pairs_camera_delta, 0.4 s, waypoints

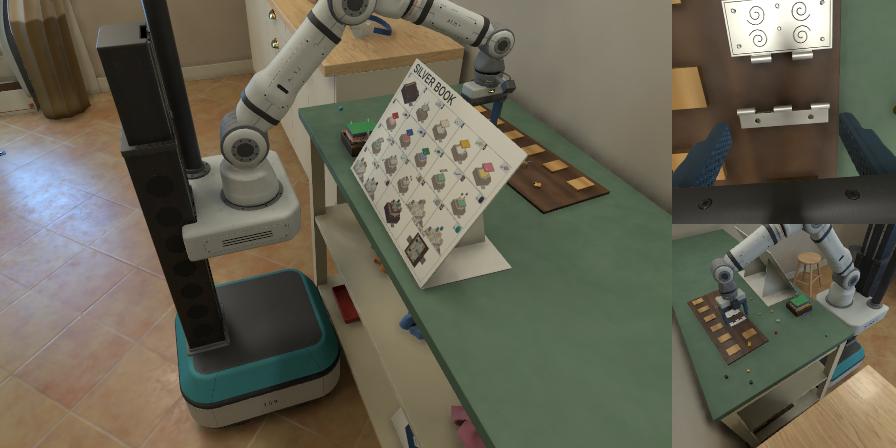R 379 -262 1256, 1 77 64, -92 26 -30, 88. Base. Camera 1506, -1 -77 -64

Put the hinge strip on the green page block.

position x=+2 y=+19 z=+10 rotation rx=+0.0 ry=+0.4 rz=+0.3
